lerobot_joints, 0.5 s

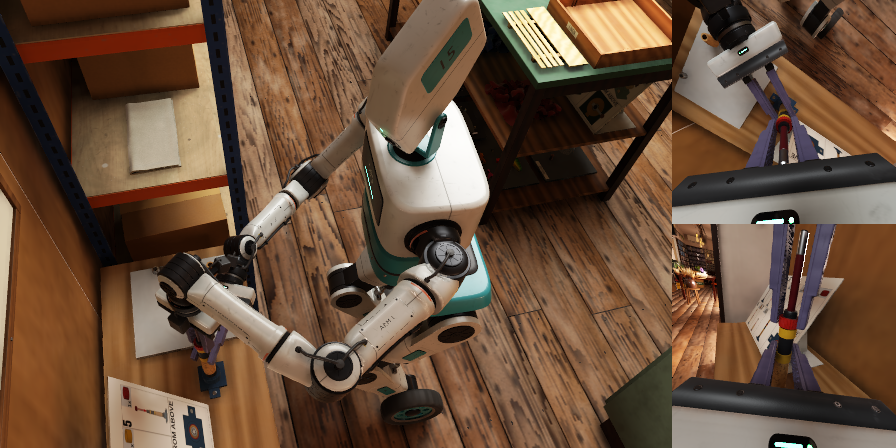R joints 40 -5 -52 74 -116 28 -35, 534 266 131, 36 92 -18, 93 -36 0, 26. L joints 94 42 -79 81 -89 104 -90, 531 260 195, 1 0 -100, -76 65 -1, 28. Torso joints 254. Base. Camera 387 796 1311, -12 -58 -81, -99 14 5
{"right_j1.pos": 39.5, "right_j2.pos": -4.5, "right_j3.pos": -51.9, "right_j4.pos": 74.4, "right_j5.pos": -115.9, "right_j6.pos": 27.7, "right_j7.pos": -35.4, "right_grip.pos": 20, "left_j1.pos": 94.4, "left_j2.pos": 41.5, "left_j3.pos": -79.3, "left_j4.pos": 81.1, "left_j5.pos": -88.9, "left_j6.pos": 103.7, "left_j7.pos": -90.4, "left_grip.pos": 22, "t1.pos": 253.8, "forward.pos": 0.0, "left.pos": 0.0, "turn_left.pos": 0.0}

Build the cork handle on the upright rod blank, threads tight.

{"right_j1.pos": 39.4, "right_j2.pos": -4.5, "right_j3.pos": -51.9, "right_j4.pos": 74.4, "right_j5.pos": -115.4, "right_j6.pos": 27.3, "right_j7.pos": -36.0, "right_grip.pos": 0, "left_j1.pos": 93.7, "left_j2.pos": 41.3, "left_j3.pos": -78.3, "left_j4.pos": 80.8, "left_j5.pos": -89.4, "left_j6.pos": 104.3, "left_j7.pos": -151.8, "left_grip.pos": 32, "t1.pos": 253.8, "forward.pos": 0.0, "left.pos": 0.0, "turn_left.pos": 0.0}
